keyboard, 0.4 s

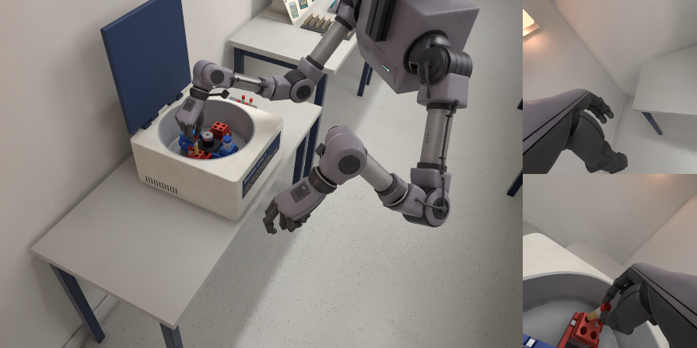R -192 948 1102, 0 100 0, -53 0 -85, 3, tips 14 34 124, 21 58 125, 5 45 63, -12 43 56, -28 40 51. L 91 782 617, 0 100 -1, 95 0 32, 62, tips 15 -8 125, 24 -85 125, 5 -85 126, -11 -40 66, -27 -38 59. Base. Camera 1183, 3 71 70, 100 -4 0

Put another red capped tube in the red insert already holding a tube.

R> a1 f6 x2
